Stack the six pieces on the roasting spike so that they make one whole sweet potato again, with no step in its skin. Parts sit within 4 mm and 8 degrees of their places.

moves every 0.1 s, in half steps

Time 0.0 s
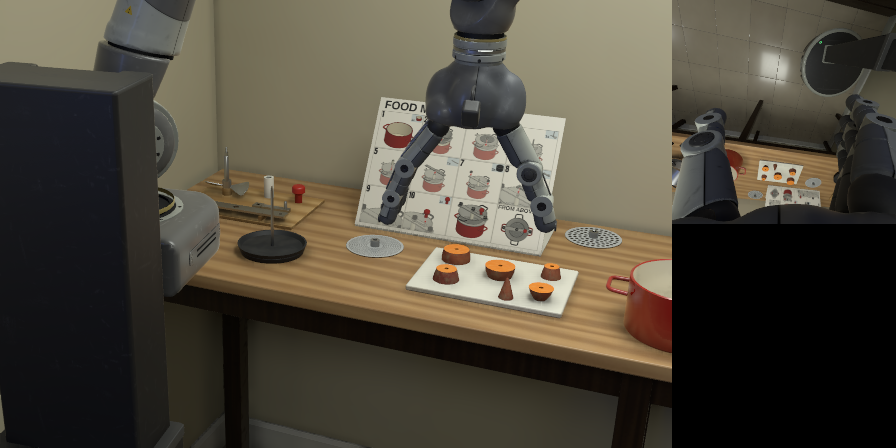C522 R541602516500600500403500524153t500408676i530590678m500590678r470590678e461502564

hold
B505500499
B516500498
B531500496
B544500495
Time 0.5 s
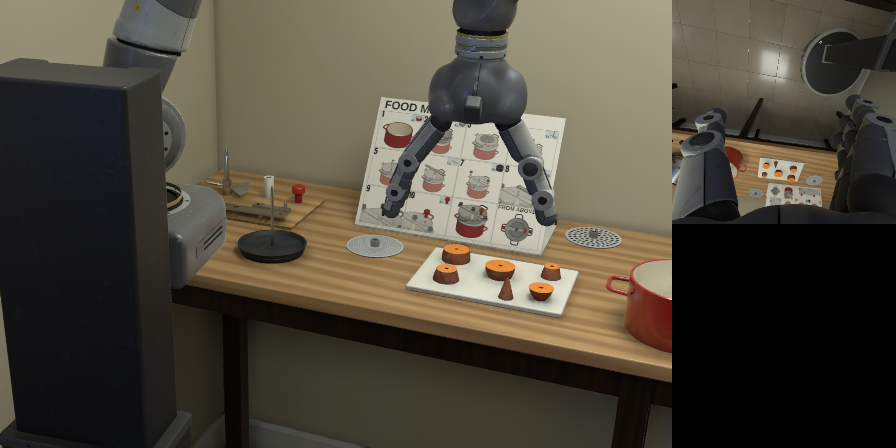C522 R543602524500600500403500525153t500408676i530590678m500590678r470590678e462502571

B552500494
B555500493
B553500493
B547500494
B537500495
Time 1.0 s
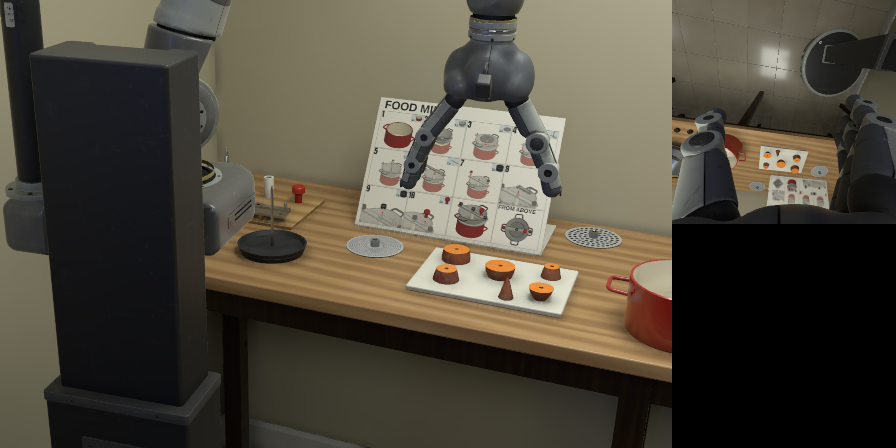C522 R550602549500600500404500527153t500408676i530590678m500590678r470590678e470502598

B523500496
hold
hold
hold
hold
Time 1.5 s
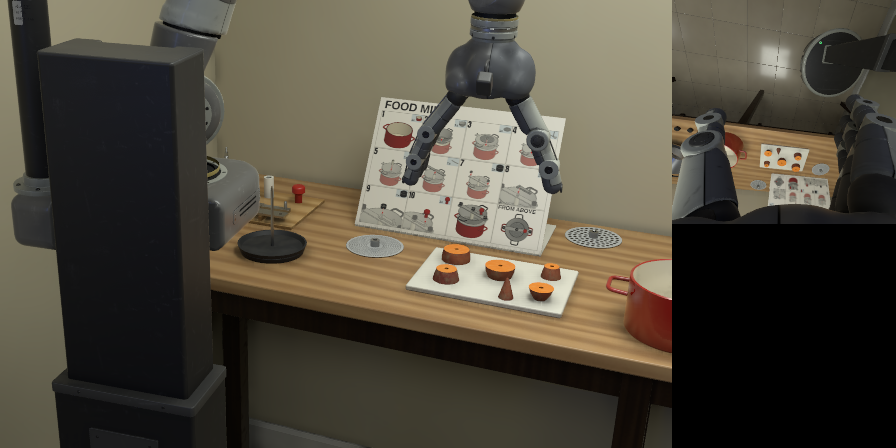C522 R550602551500600500404500528153t500408676i530590678m500590678r470590678e472502603

hold
hold
hold
Ri500501500r500501500
Ri500508497r500508497
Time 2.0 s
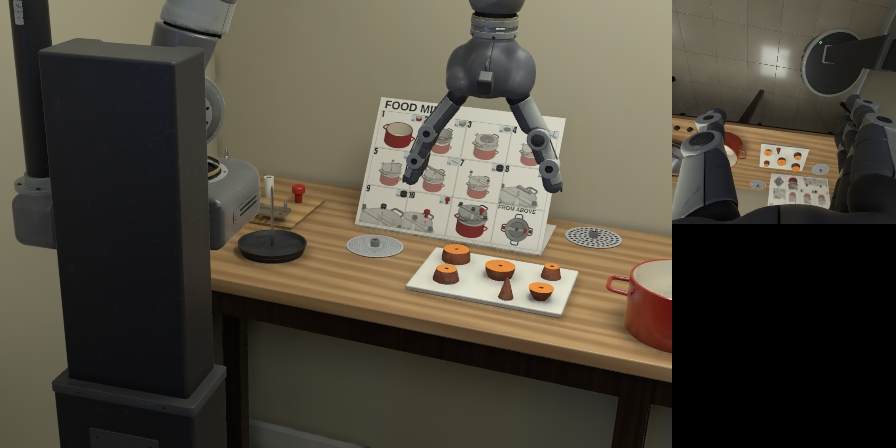C522 R550602552500600500404500528153t500408676i530591678m500590678r470591678e472502603

Ri500517491r500517491
Ri500528483r500528483
Ri500524485r500524485
Ri500518487r500518487
Ri500509492r500509492
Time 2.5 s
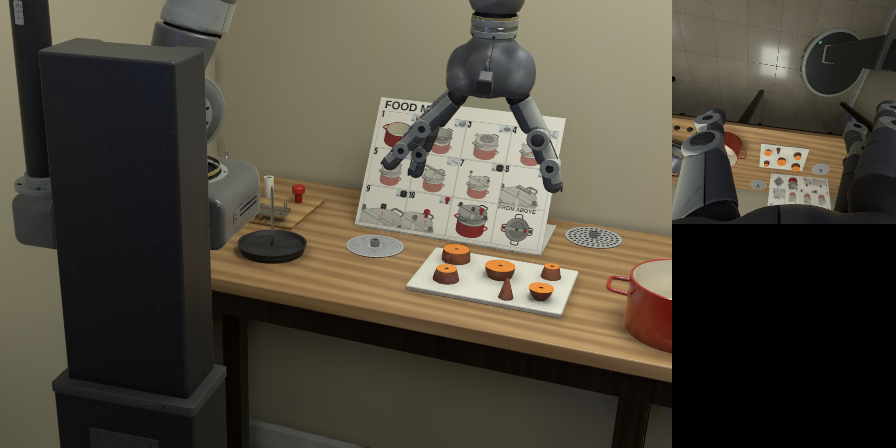C522 R550602552500600500404500528153t500407676i530620661m500590678r470620661e472502603

hold
hold
R508512517503478499500t500506500m500494500
R517524536504454500500t500512500m500488500
R525538554506430501500m500489500
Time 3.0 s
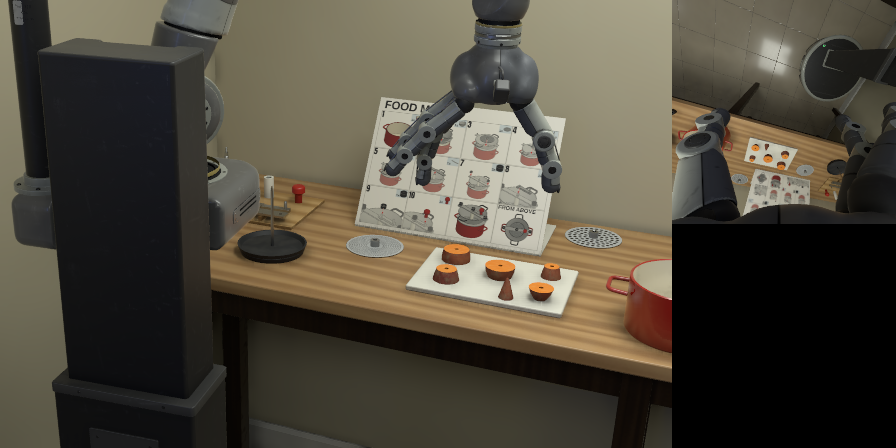C522 R552604555500600502401500511148t500413677i530624657m500584679r470624657e473502603

R533548569510412502500t500510499m500490499
R535552574509404504500t500508499m500490499
R537554575509402504500t500507500m500489500
R537552577508400506500t500507500m500488500
R537552577508400508500t500507500m500488500
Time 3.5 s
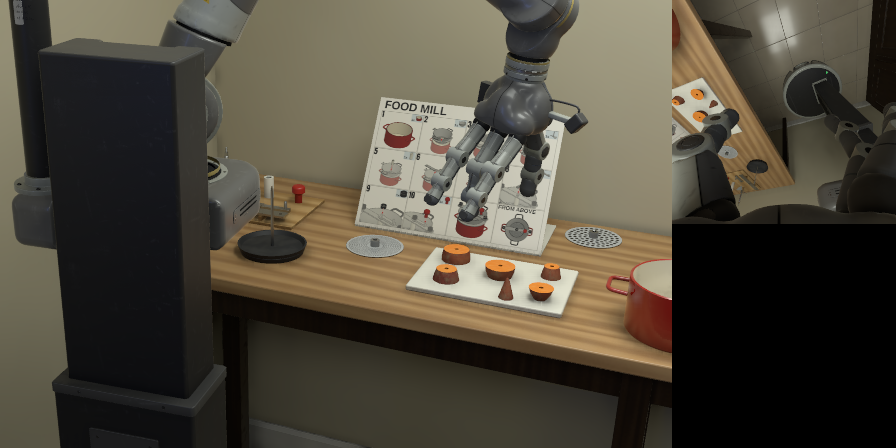C522 R562619576491599506431498428119t500425676i530624657m500567678r470624657e486508607

R538552578505402509500t500507500m500488500
R537554577505402509500t500508500m500488500
R536552579502402510500t500508500m500488500e549534519
R536552579500402509500t500509500m500495500
R536552579499402508500t500509500m500495500
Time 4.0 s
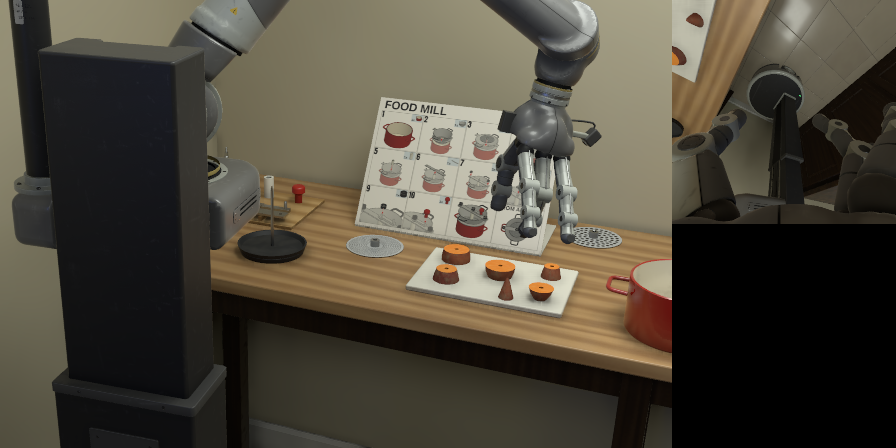C522 R573635599479597492530499405090t500437676i530624657m500550678r470624657e500518613

R533552580497402507500t500510500m500496500
R533552580493402506500t500510500
R533552580491402505500t500510500
R531552579492402503500t500498500i500500501m500497500r500500501
R531552579490402502500t500501499i500498502m500492499r500498502
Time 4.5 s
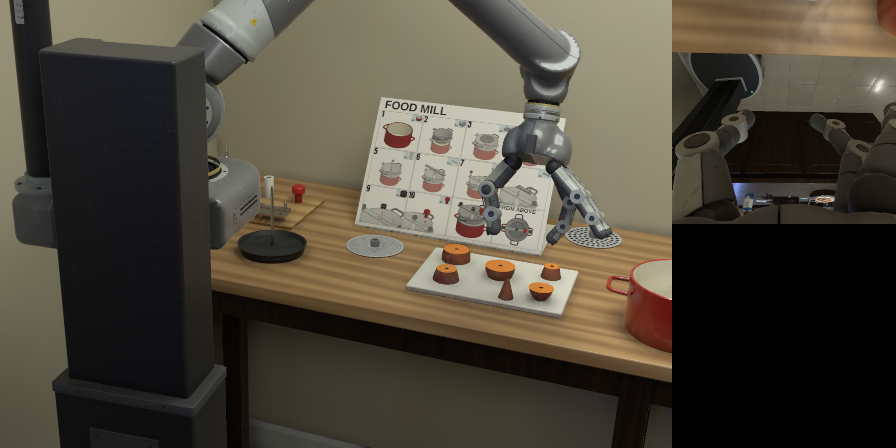C522 R582650621492595469595499469077t500446676i530625656m500546678r470625656e507528626

R530552576489402500500i500500501m500499500r500500501
R530552576491402496500t500505500i500498501m500497500r500498501e496516533
R531552574492400494500t500505500i500501499m500504501r500501499e495510526
R530552572492400494500m500503500e495510526
R530552572492402492500e497510523
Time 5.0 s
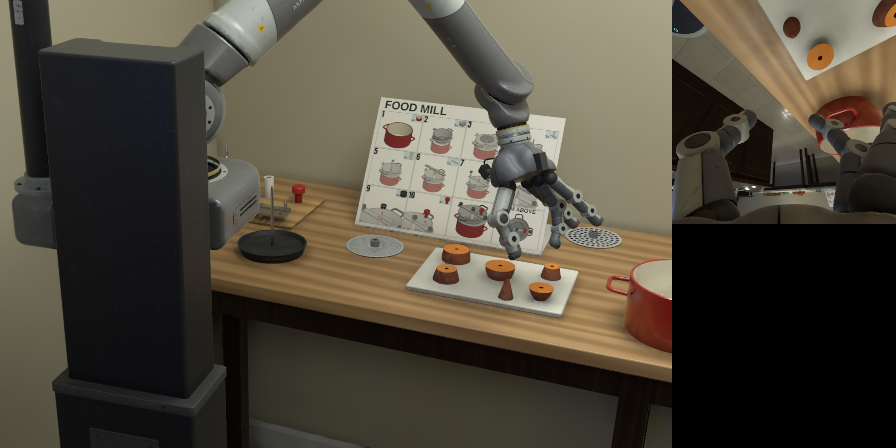C522 R591663640522592467585498553072t500450676i530624657m500545678r470624657e507533635

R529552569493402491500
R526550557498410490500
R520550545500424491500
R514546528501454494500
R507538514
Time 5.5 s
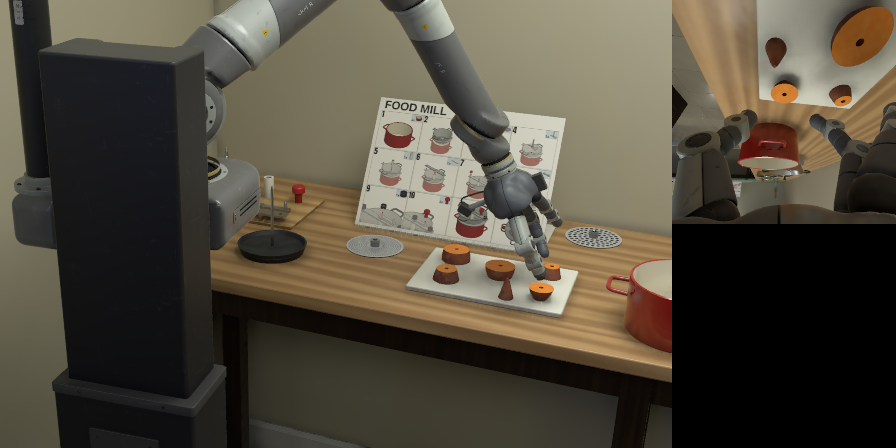C522 R597678656546588490526498597072t500451676i530625657m500546678r470625657e509538640

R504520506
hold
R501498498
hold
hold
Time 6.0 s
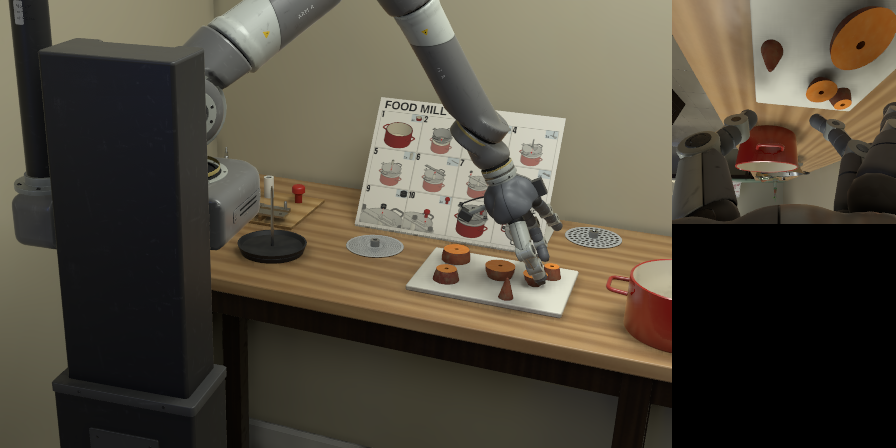C522 R598680656546588490526497596072t500451676i530625657m500546678r470625657e510541642

hold
hold
R500500515500492500500
R501502533500482500500
R501504548500474500500
R502504555501468498500
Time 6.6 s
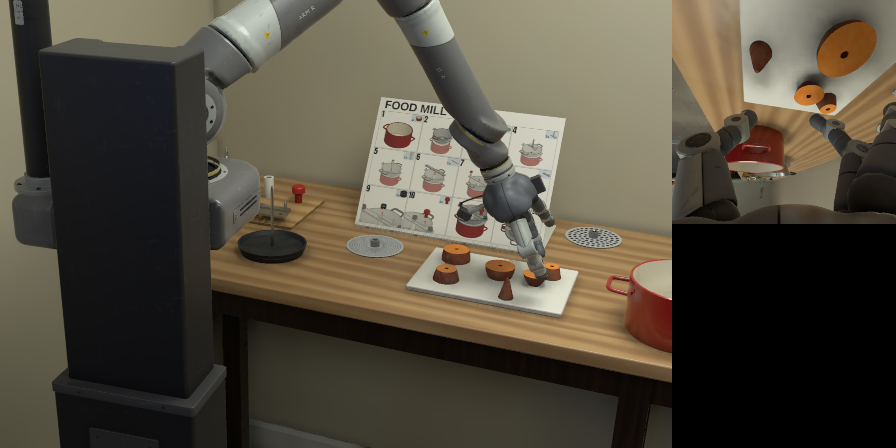C522 R598680661547588494517497598072t500451676i530625657m500546678r470625657e510541642

R501502548501472498500
R500502535500480500500
R501500518
R502500505502498501500
hold
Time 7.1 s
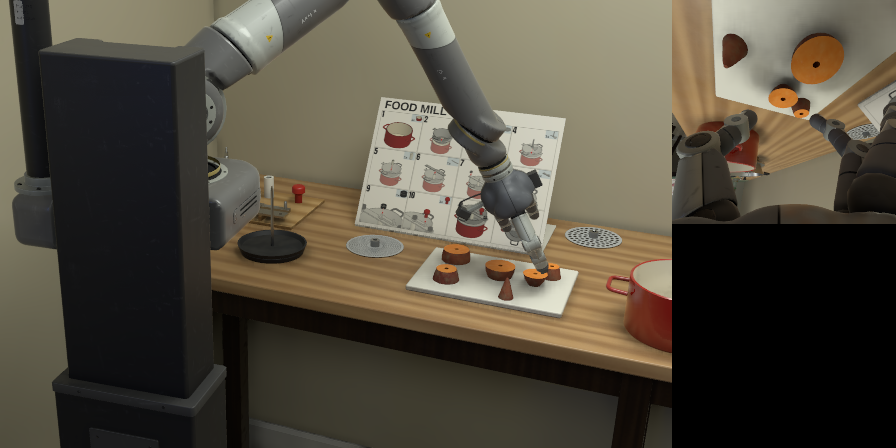C522 R598681671547588503499497600072t500451676i530625657m500546678r470625657e511542641

hold
R498512499t500504500m500496500
R498524499t500505500m500495500
R500534500t500505500
R500538500t500505500m500495500
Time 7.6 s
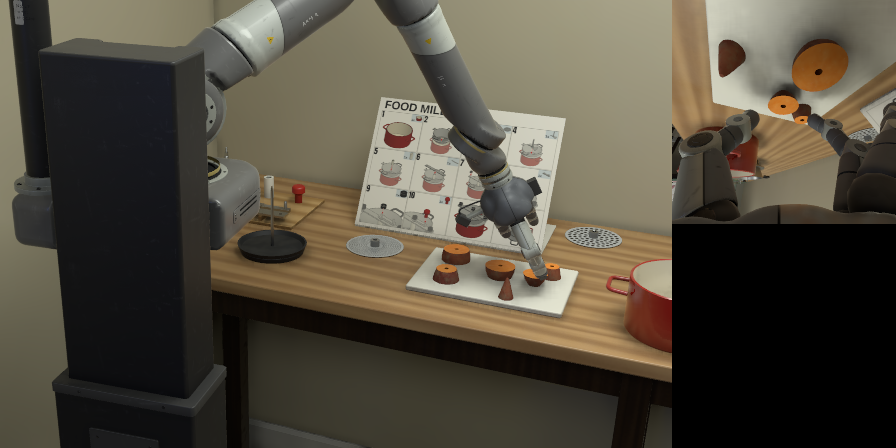C522 R598684671547588504499497600066t500454676i530625657m500543678r470625657e512545644

R498534499t500505500m500495500
R498526499t500505500m500495500
R500516500t500505500m500495500
R500510500t500505500m500495500
Rt500505500m500495500
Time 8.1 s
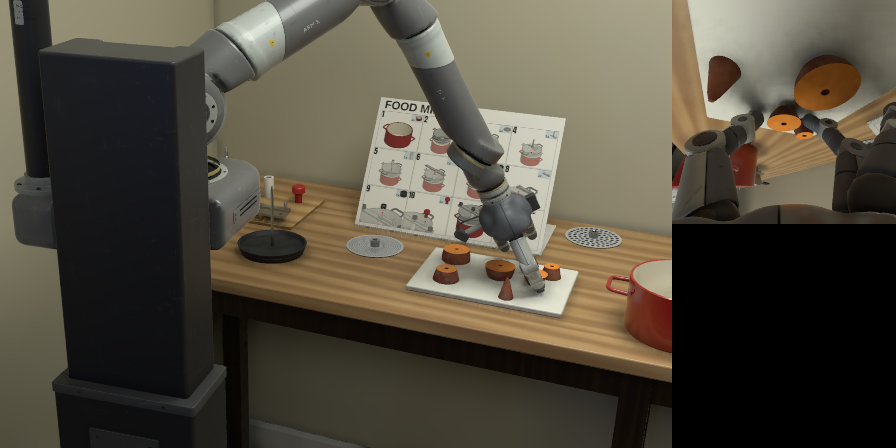C522 R598692671547588504499497600052t500461676i530625657m500536678r470625657e512550648

Rt500505500m500495500
R500500500500498500500t500505500m500495500
Rt500505500m500495500
R500500500500500500500t500505500m500495500
Rt500501500m500499500
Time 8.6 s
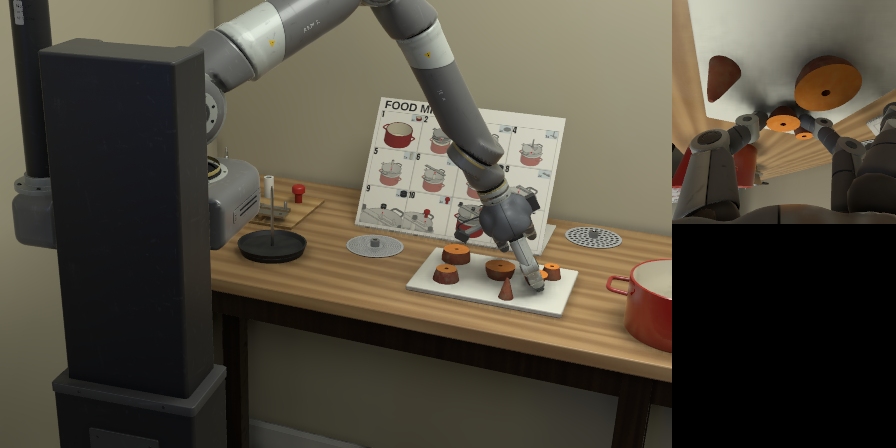C522 R598692671547588504498497600041t500466676i530625657m500530678r470625657e512550648

Rt500503499i500498502m500495499r500498502
Rt500506498i500493506m500490497r500493506
R500496500t500503499i500493506m500495498r500493506
R500478500t500504499i500492506m500494499r500492506
R496456500i500492506r500492506
R475442507500498500500i500492506m500494499r500492506
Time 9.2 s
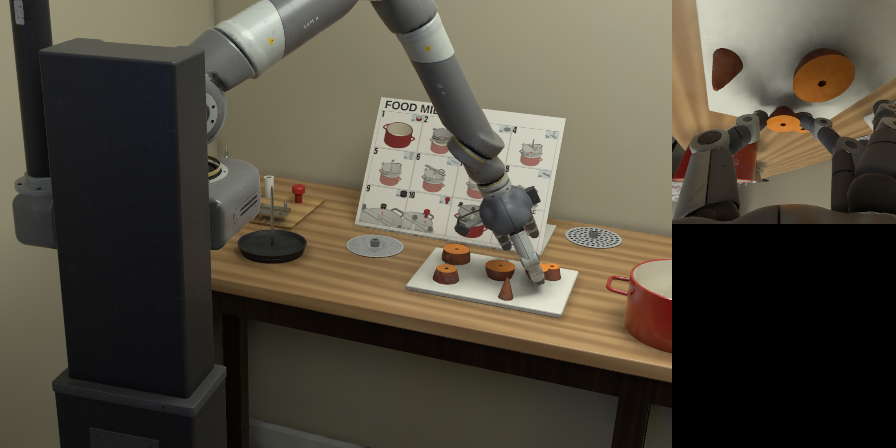C522 R598687671547588504498497600040t500467676i530616664m500529678r470616664e512547645

R452438514500494500500i500493505r500493505
R427450523500490500500i500494504r500494504
R410464526500488500500t500505499i500495503m500492498r500495503
R404474530498486499500t500506499i500494503m500491498r500494503
R401478531497486501500t500507498i500493504m500490497r500493504
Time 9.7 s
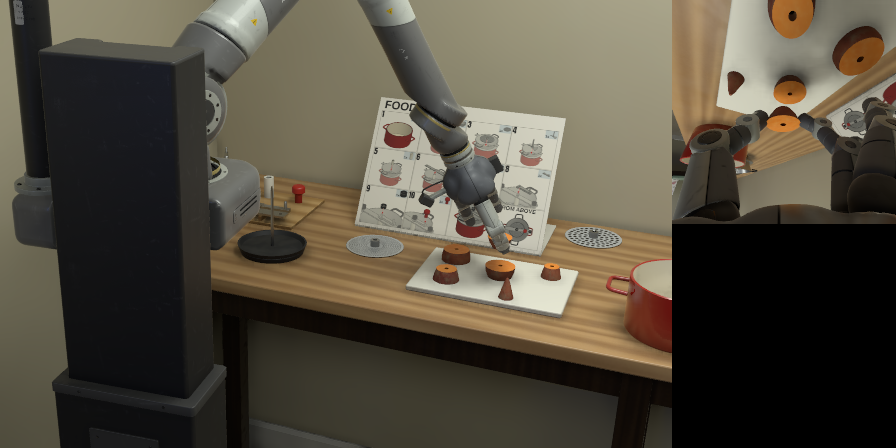C522 R578675677547588509488496599039t500467676i530606670m500529678r470606670e493532652

R400480531499488502500t500508498i500492504m500489497r500492504
R400480529500488500500i500492504m500488496r500492504
R400480531498486499500
R401480531497486501500i500496502r500496502
R404480530499486502500i500497501r500497501
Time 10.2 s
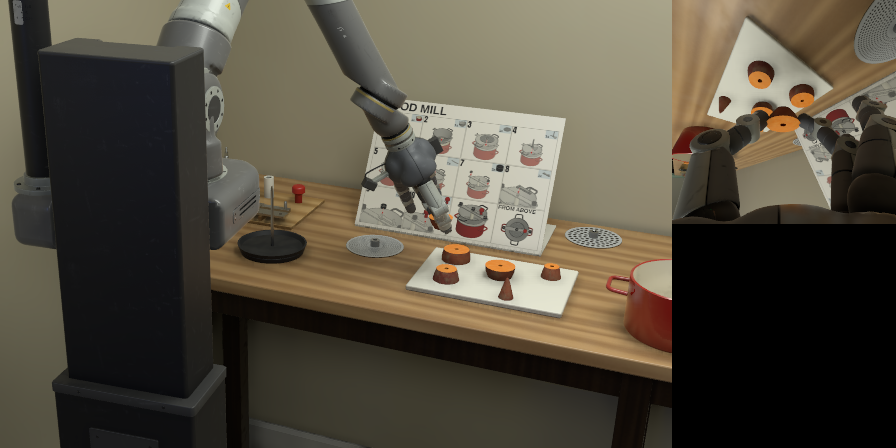C522 R550669686545588514475497597038t500467676i530597675m500528678r470597675e467525661

R403480528500488500500
R400480531500488500500
R399478532500486500500
R403478528498486499500
R405480529499486502500
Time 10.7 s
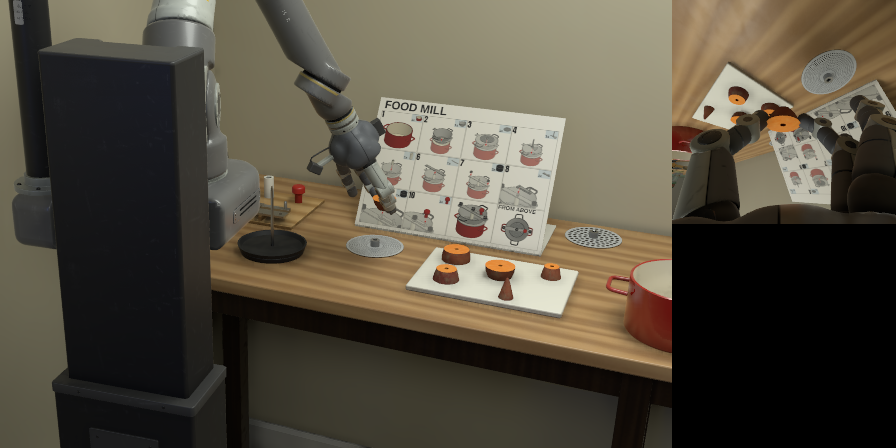C522 R525663693543588520464497593038t500467676i530594676m500528678r470594676e443519659

R401480531499486502500
R401480531500488500500
R402480530500488500500t500506499m500492498
R402478530500486500500t500505499i500501500m500494499r500501500
R404478530500486500500t500504499i500505498m500495499r500505498
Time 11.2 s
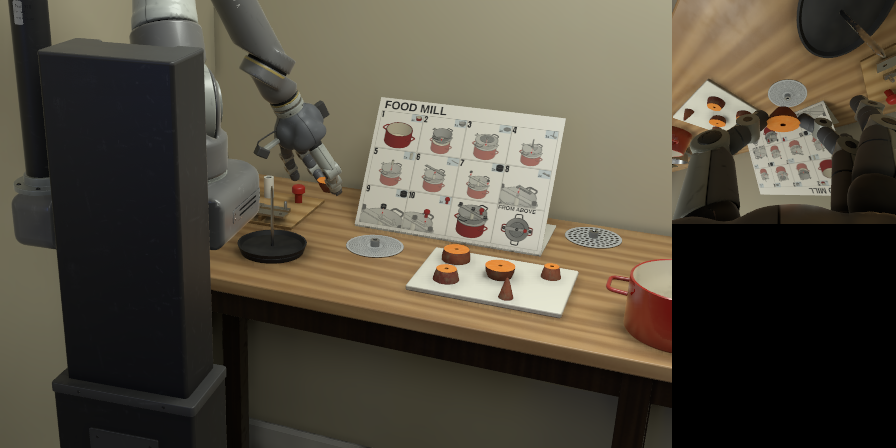C522 R495657703540588526451497587039t500467676i530595676m500529678r470595676e427513649

R404480530500486500500i500508497r500508497e478480460
R403482532499486502500i500508496r500508496e485482463
R411484529499486502500i500507496r500507496e482488471
R430498520500490500500e481498488
R457508514500496500500e481506503
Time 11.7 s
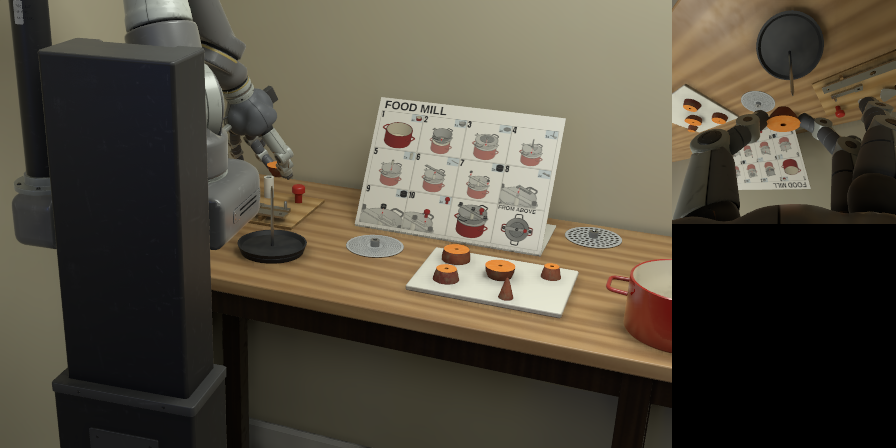C522 R470653710537588530441497581039t500467676i530605671m500529678r470605671e420510641

R482508507e489506506
R495504502i500502499r500502499e497502501
hold
R501500498500498500500
hold
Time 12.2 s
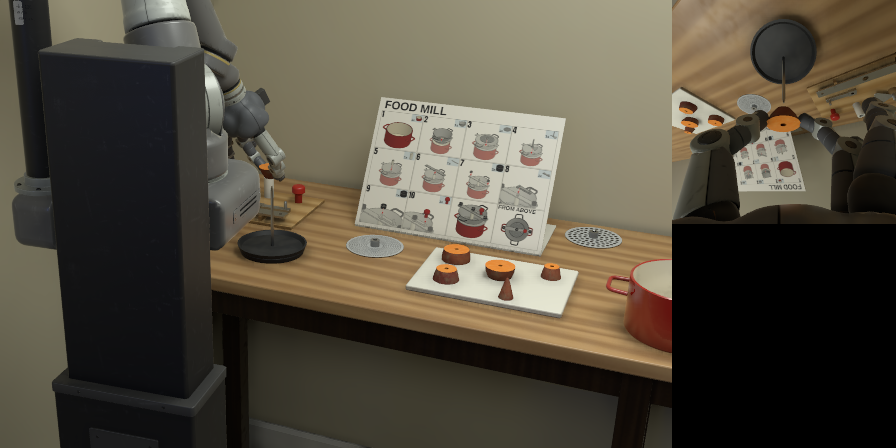C522 R468654711536588530440497580039t500467676i530607670m500529678r470607670e419511641

hold
R502506501
R504512502
R505514504
R503514503
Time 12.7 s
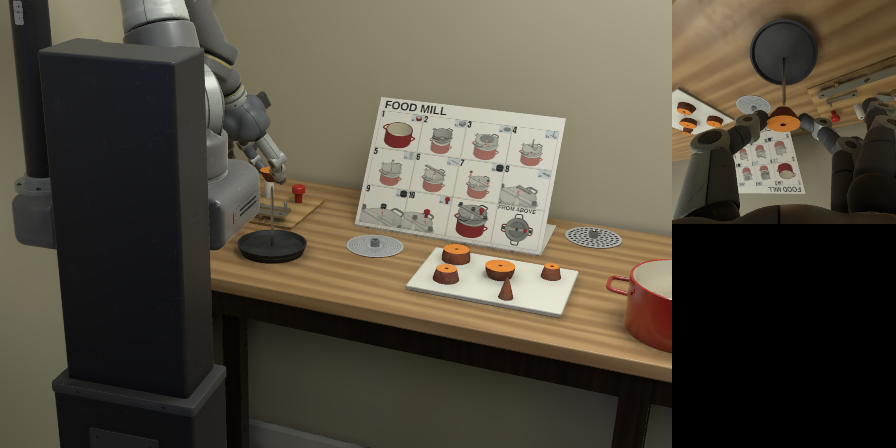C522 R468656712536588530440497580039t500467676i530607670m500529678r470607670e417512644

R502518501
R502524501
R502532501
R500540500
R500556500
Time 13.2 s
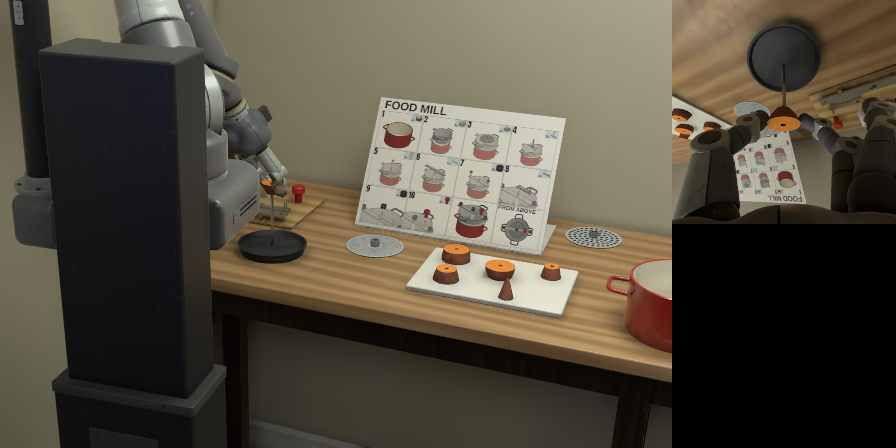C522 R469664712536588530440497580039t500467676i530607670m500529678r470607670e410519651

R500572500
R500580500
R500580500i500498501m500492498r500498501
R501572498t500505499i500495503m500491498r500495503
R501562498t500506499i500493504m500490497r500492504
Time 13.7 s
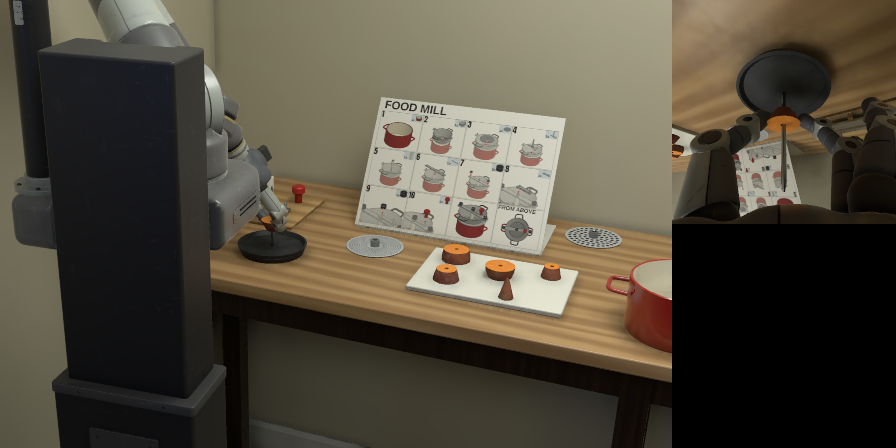C522 R468685712536588530440497580039t500467676i530606671m500529678r470606671e395542665

R501546498t500507499i500492504m500488497r500492504
R500528500t500508498i500493504m500487496r500493503
R501512498t500506498i500495503m500489497r500495503
R501504498t500504499i500498501m500493498r500498501
Rt500503500i500503498m500495499r500504499
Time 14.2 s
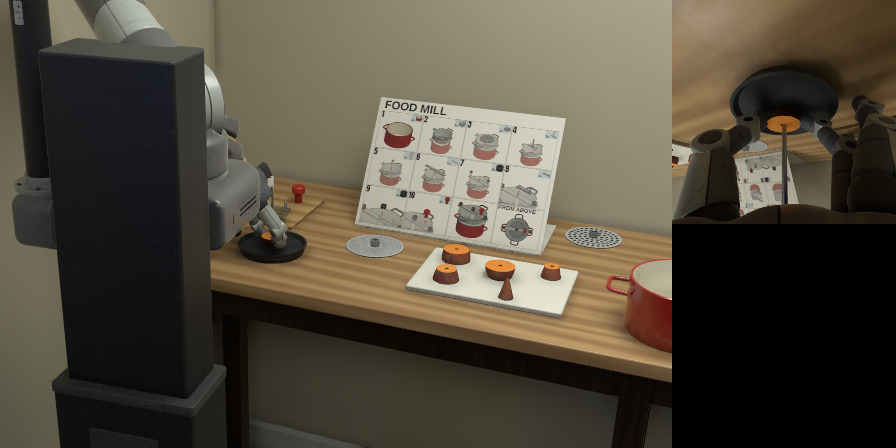C522 R469692712536588530440497580038t500468676i530597676m500529678r470596675e392550668

Ri500507496r500507497
Rt500502500i500505497m500495499r500505497
Rt500501500i500499501m500498500r500498501
R500502500t500499500i500495503m500501500r500495502
Rt500498500m500502500r500495502
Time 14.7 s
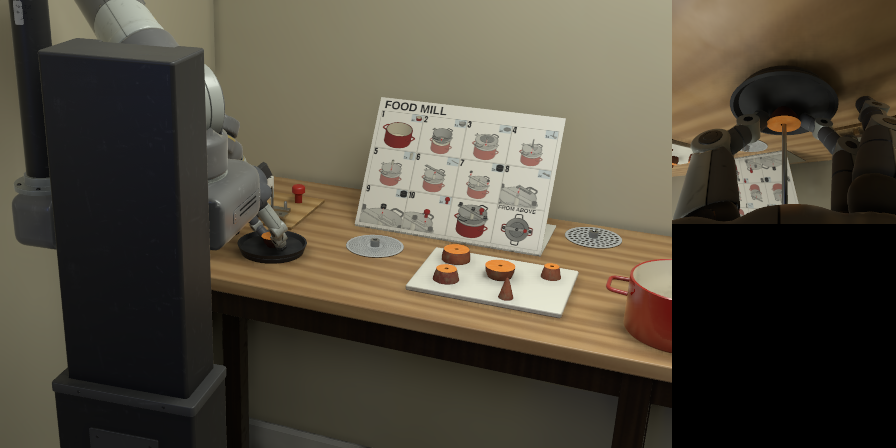C522 R468692712536588530440497580040t500468676i530600674m500531678r470599674e392550668

Rt500496500m500503500
Rt500495500m500503500
R500498500t500485500i500513493m500512500r500513493
R500480500t500475500i500517490m500518500r500520489
R502456501t500481500i500520487
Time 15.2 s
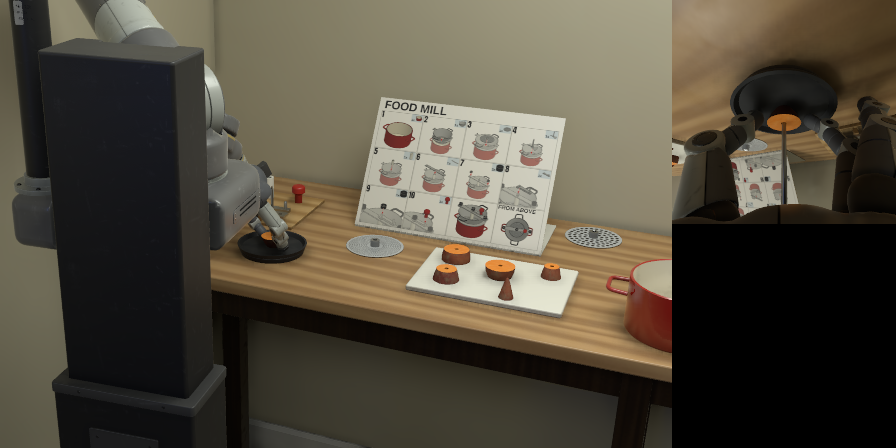C522 R468691712536588530440497580062t500456676i530606671m500541678r470606670e393548667

R500428500t500490500i500514490r500514490
R500410500t500498500i500512491r500511492
R501406498t500501500i500508494
R502410501r500506495
R514422497i500502498
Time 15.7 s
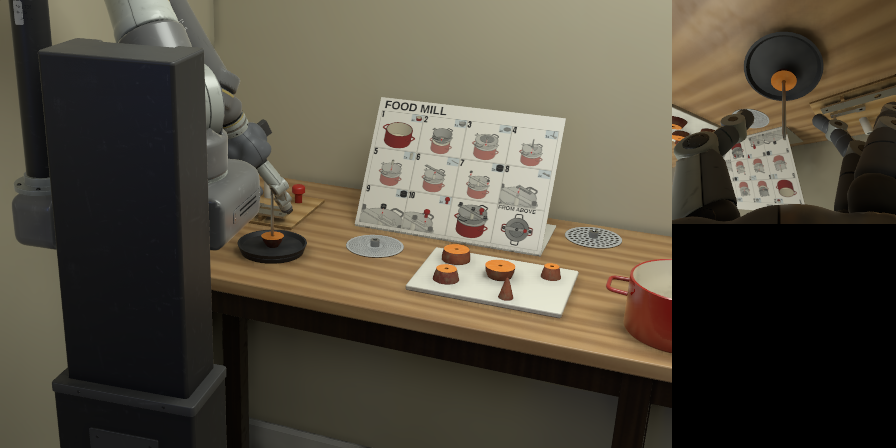C522 R468668712536588531440497580081t500446676i530623658m500551678r470623658e407523653

R531436494499502502500
R546460489497506503500
R557486485495510507500i500503497
R559500484494512508500
R565504485494512508500e579492504
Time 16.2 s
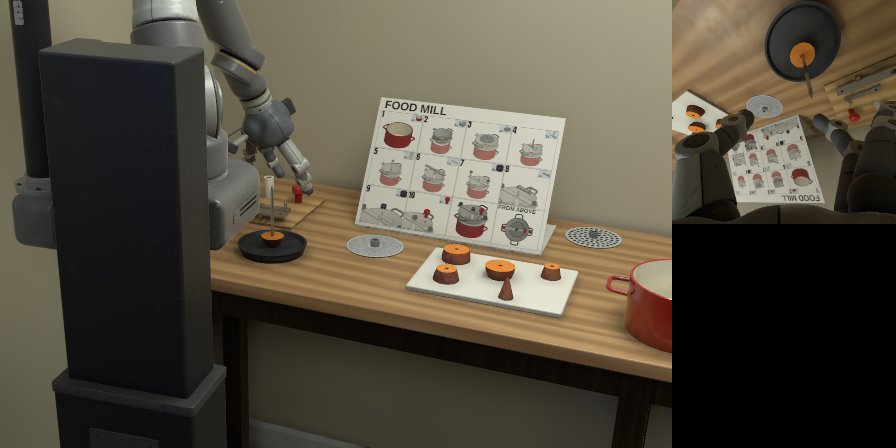C522 R481659708534590526445497584081t500446676i530622659m500551678r470624657e430511647

R573506482494510508500e575498508
R577512479494510508500
R579514478496512509500
R582514477496512509500e575508502
R584512477496512509500e572512501
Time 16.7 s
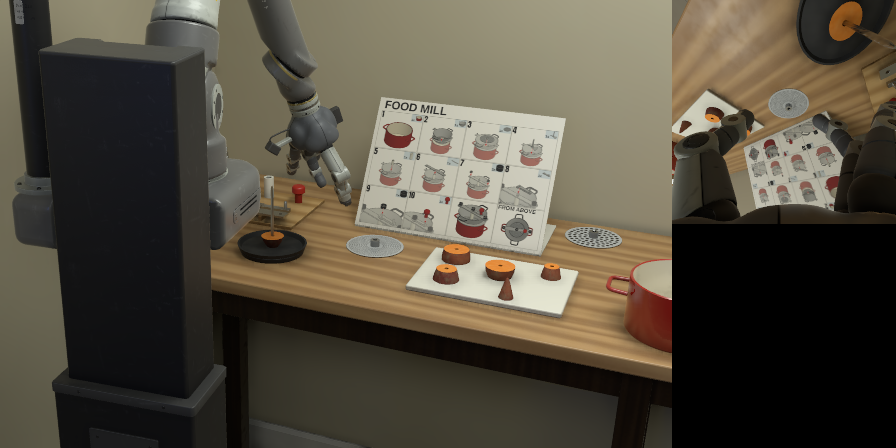C522 R502662703529594518455497589081t500447676i530622659m500551678r470624657e452512649

R586514476496512509500e579514499
R596516474496512509500e580518497
R599516473495512511500e583522494
R600516471495514511500
R600516471495514511500
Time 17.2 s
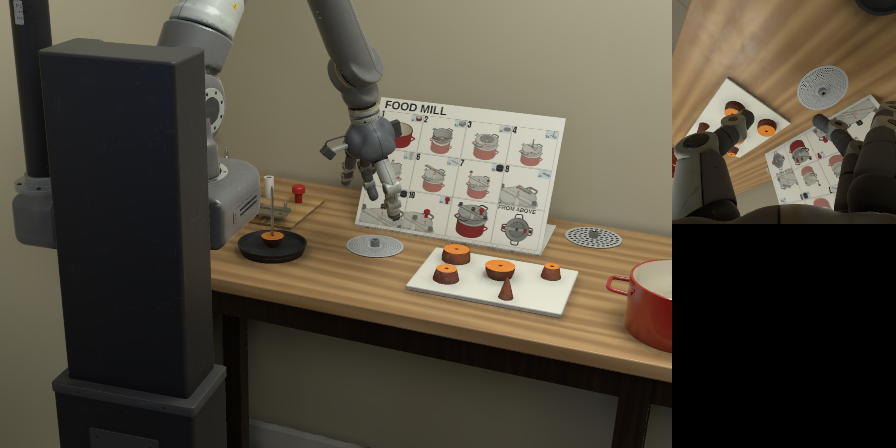C522 R528666695521597510466498594081t500447676i530622659m500551678r470624657e474518648

R600518471497514512500
R599516473497514512500
R599516473497514512500
R599516473497514512500
R601516472498514510500
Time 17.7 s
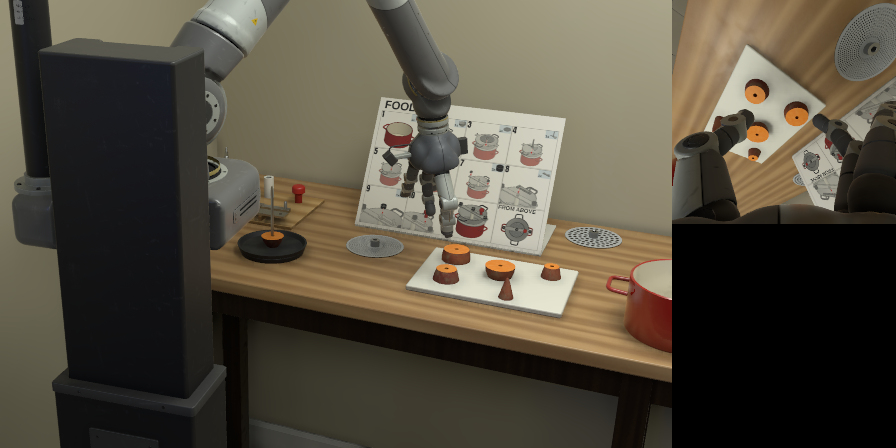C522 R553670689512599504478498598081t500447676i530622659m500551678r470624657e497529644

R601516472500514511500
R597520472500514511500
R593526472499514513500
R577532479498510510500
R547534488
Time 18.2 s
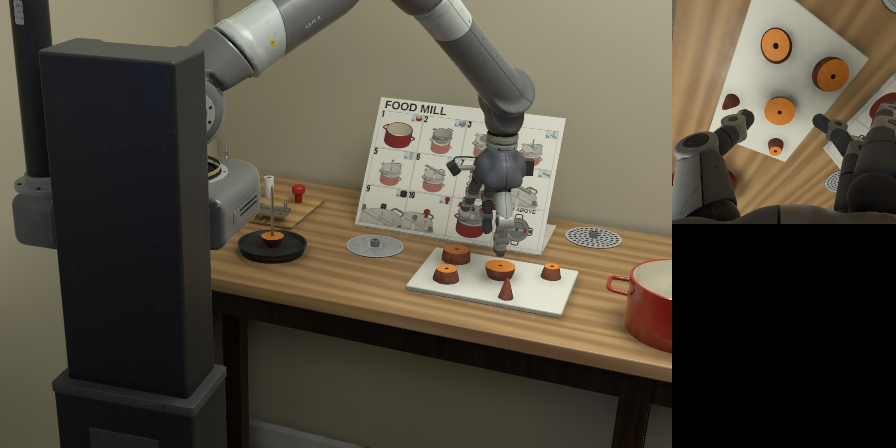C522 R581677681499600501492499600081t500447676i530622659m500551678r470624657e515547641

R519528495501502498500
R504512500
hold
hold
R500500500
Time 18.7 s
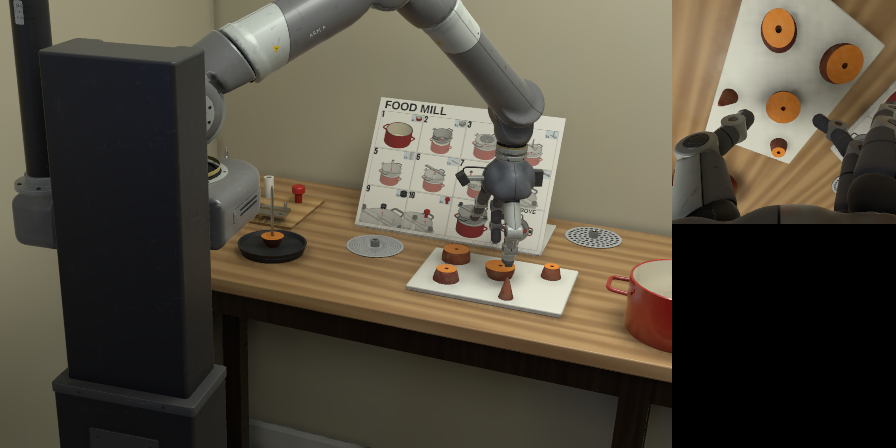C522 R584681680500600502493498600081t500447676i530622659m500551678r470624657e517550641

R498506499t500505500i500503497m500495500
R498518499
R498528499
R500536500t500505500i500503497m500495500
R498538499t500505500m500495500
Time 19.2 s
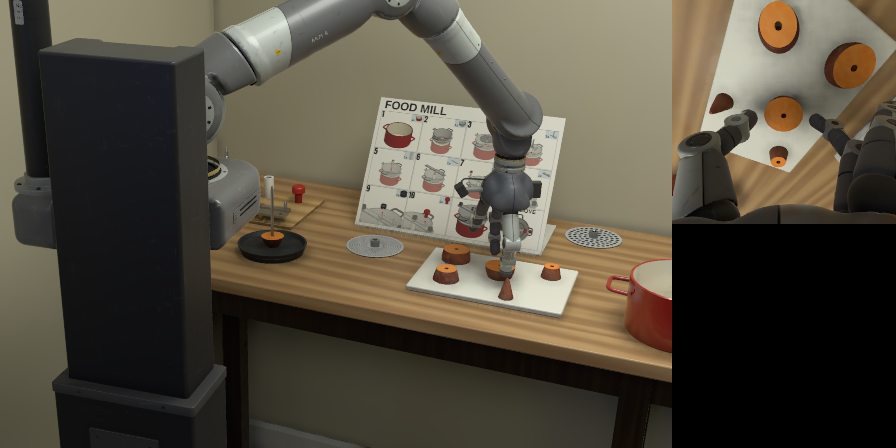C522 R584688680500600502493498600070t500452676i530621660m500545678r470624657e518554641

R498532499t500505500m500495500
R498522499t500505500m500495500
R500512500t500505500m500495500
R500506500t500505500m500495500
Rt500505500m500494500
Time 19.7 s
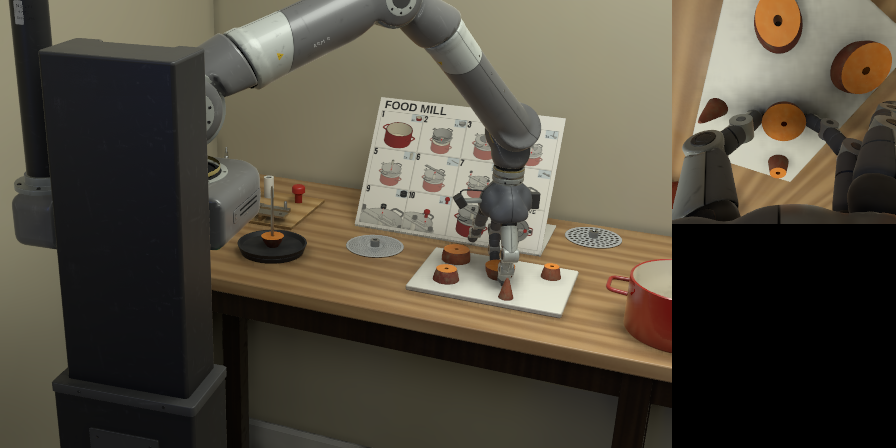C522 R584692680500600502493498600056t500458676i530621660m500538678r470624657e520557642

Rt500505500m500494500
R500500500t500506500m500494500
Rt500502499m500496499
Rt500505499i500501499m500492498r500496504
Rt500507498i500497503m500487496r500493506
R500490500t500508498i500493505
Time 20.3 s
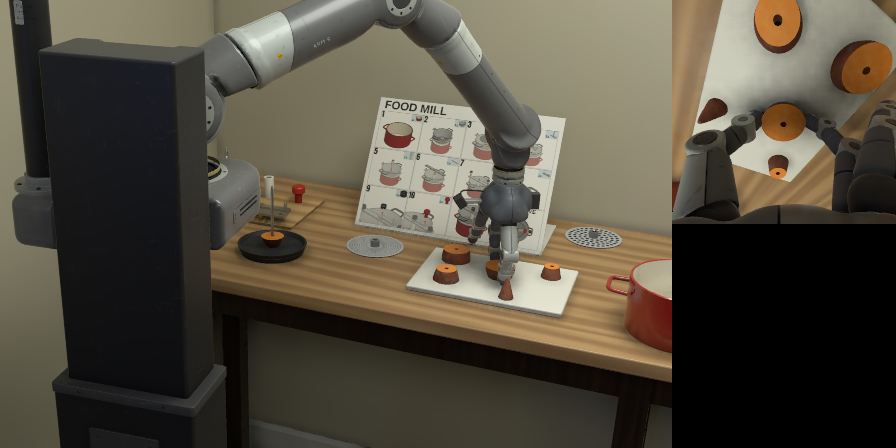C522 R584692680500600502493498600051t500461676i530619662m500535678r470620661e520557642

R500470500t500509498i500492506m500487497r500492506
R490452502i500492506r500492506
R470440509500498500500i500492505r500492506
R447440516500494500500i500493505r500492505
R424452524500490500500i500496503r500492505
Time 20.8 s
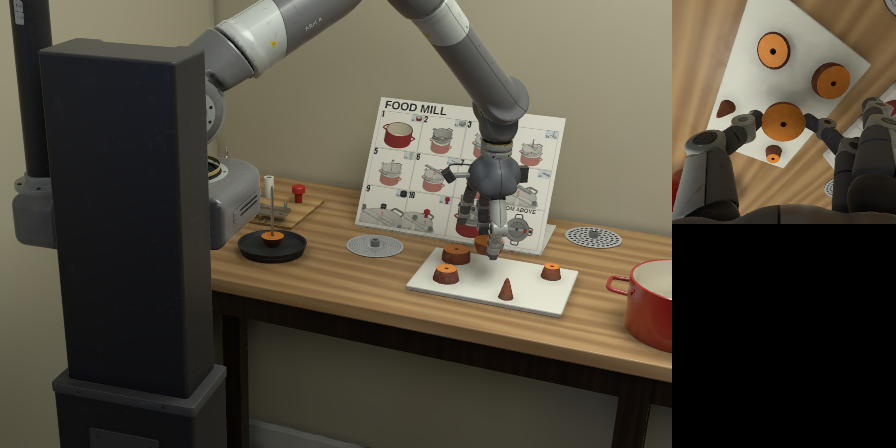C522 R575679682500600502490498599051t500461676i530607671m500535678r470609669e514546641

R410466526499488502500i500496503r500492505
R403474528499486502500i500500499r500492505
R405476529498488499500
R406476527498488499500
R406476527499488502500
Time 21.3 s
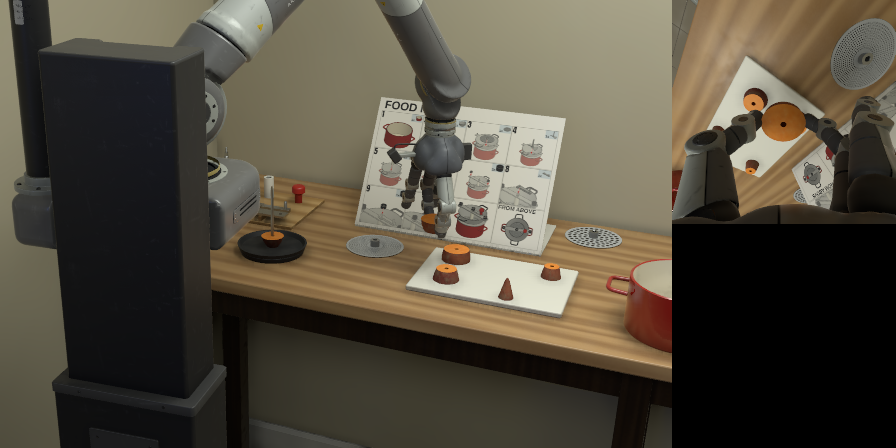C522 R551672689501600502479498598051t500461676i530602674m500535678r470600675e500531644

R405476529499488502500
R405476529499488502500
R403478528499488502500
R405478529499488502500
R406476527499490502500
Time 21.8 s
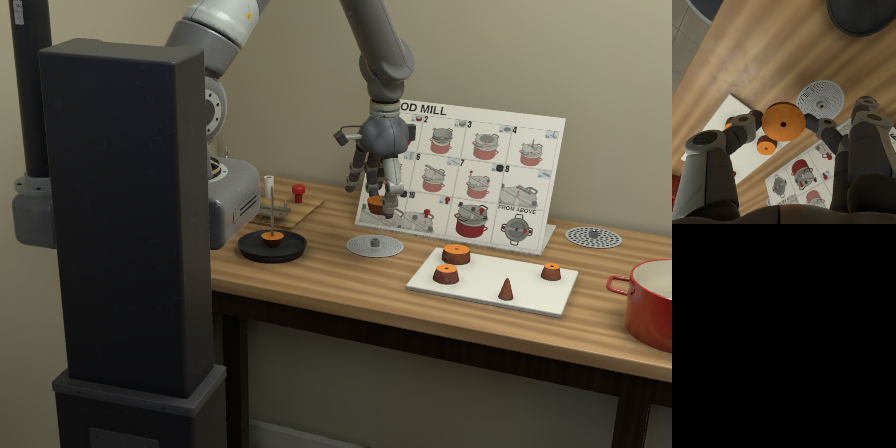C522 R522665697500600502467498594051t500461676i530601674m500535678r470600675e486522645

R406476527500490500500
R405476529500488500500
R405476529499488502500
R405478529499488502500
R406478527499488502500
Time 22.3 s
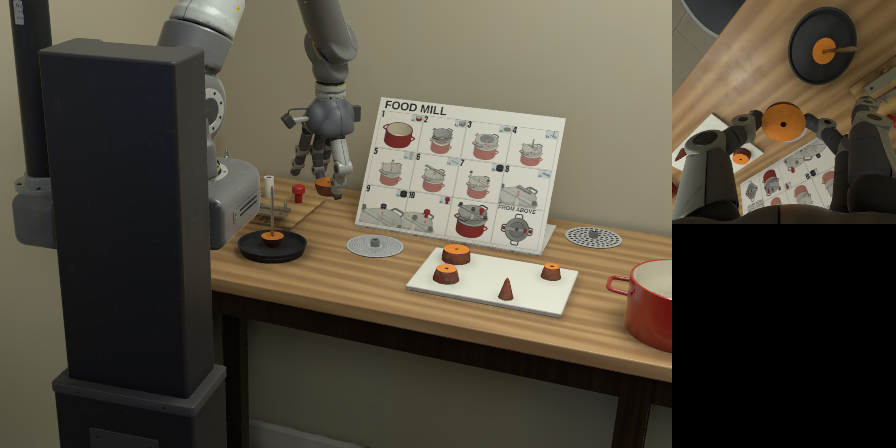C522 R496659705500600502457498590051t500461676i530601674m500535678r470600675e472515645

R404476526499488502500
R405476529500488500500e451486503
R410482526500488500500e455490504
R422490523499490502500
R445502516499494502500
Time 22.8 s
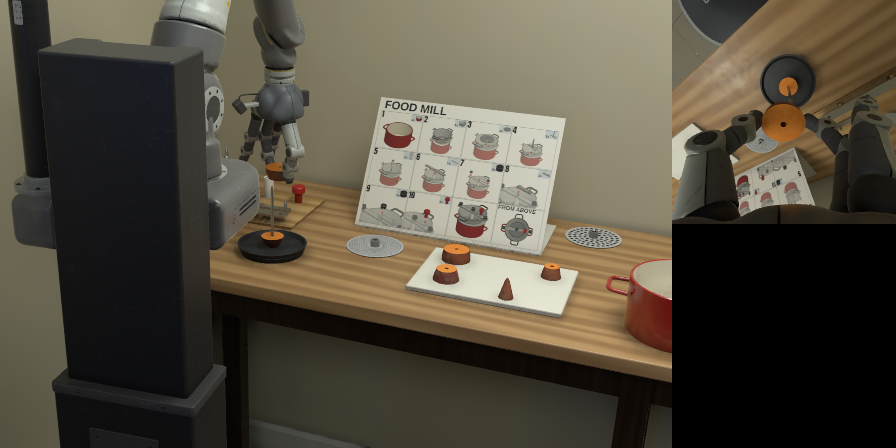C522 R472654712499600501448499585051t500461676i530601674m500535678r470600675e460512646

R470508509
R489506504502498501500
R497500501
R501498498
hold
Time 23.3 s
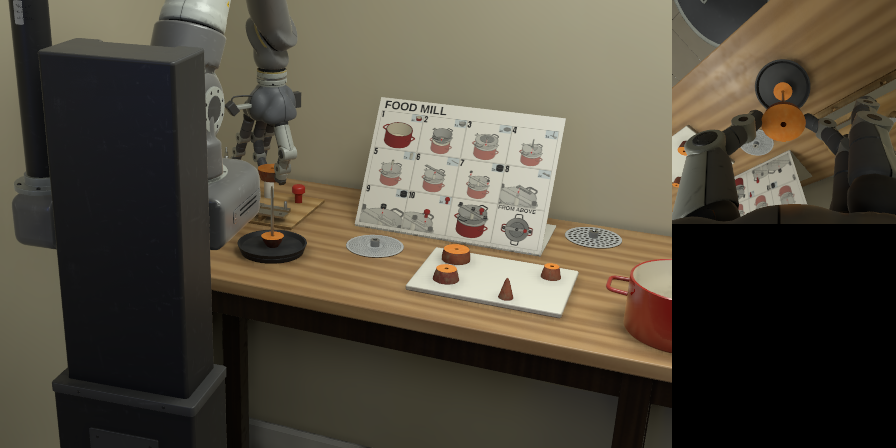C522 R469655712499600502447498585051t500461676i530601674m500535678r470600675e459512647

hold
R500510500
R500522500
R500528500
R500532500
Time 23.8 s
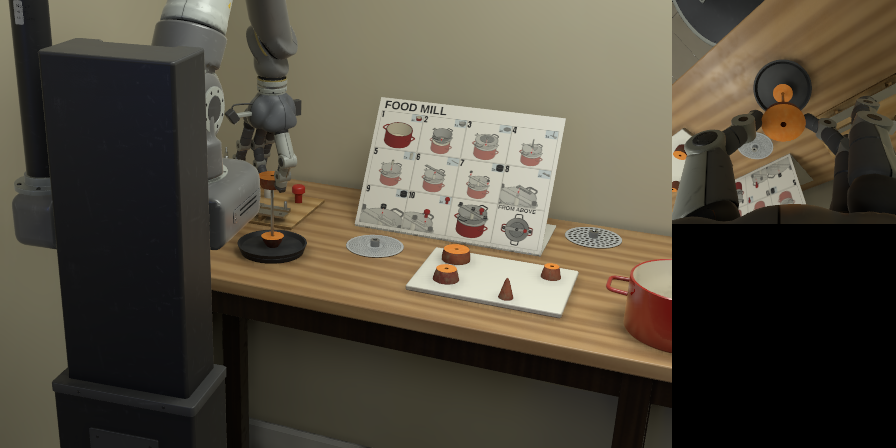C522 R469660713499600502447498585051t500461676i530601674m500535678r470600675e459514649

R500542500
R500554500
R500568500
R500576500
R498572499
